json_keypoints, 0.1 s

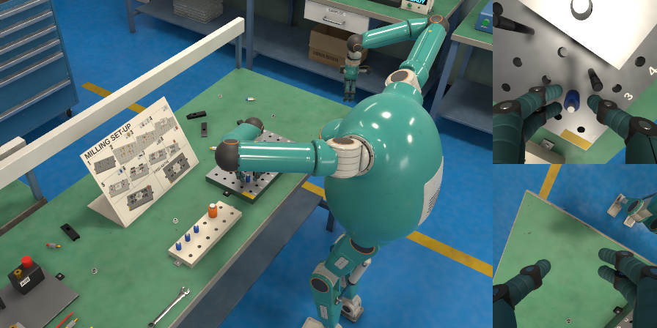R 289 -398 159, 1 0 -100, -54 84 0, 56, tips 0 -37 145, 12 35 147, -12 35 146. L 394 172 50, 4 2 -100, -86 -51 -5, 29, tips 0 23 146, 12 -22 147, -12 -23 146. Base. Camera -370 1297 1311, 43 -62 -66, -82 -58 1
{"right": {"points": [287.9, -399.0, 279.1, 309.4, -430.3, 159.1, 268.1, -366.7, 159.1], "thumb": [0.0, -37.5, 145.4], "index": [11.5, 35.4, 146.6], "middle": [-11.5, 35.4, 146.4]}, "left": {"points": [389.3, 169.5, 169.4, 373.3, 160.1, 48.3, 415.3, 184.8, 50.7], "thumb": [0.0, 23.3, 145.6], "index": [11.5, -22.4, 146.8], "middle": [-11.5, -22.7, 146.4]}, "base": [0.0, 0.0, 0.000]}

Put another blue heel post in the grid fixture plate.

{"right": {"points": [287.9, -399.0, 279.0, 309.4, -430.2, 159.0, 268.1, -366.7, 159.0], "thumb": [0.0, -37.2, 145.3], "index": [11.5, 35.6, 146.7], "middle": [-11.5, 36.5, 146.4]}, "left": {"points": [389.3, 169.5, 183.4, 373.1, 159.9, 62.3, 415.5, 184.9, 64.7], "thumb": [0.0, 23.2, 145.6], "index": [11.5, -22.5, 146.8]}, "base": [-0.1, 0.1, 0.000]}
